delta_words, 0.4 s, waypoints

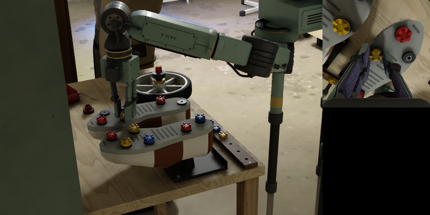R -127 605 1239, 0 100 0, -90 0 44, 23. Base. Camera 756, -2 44 90, 100 5 0

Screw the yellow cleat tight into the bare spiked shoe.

R right 1 away 1 cw 46 close 6 B500500500
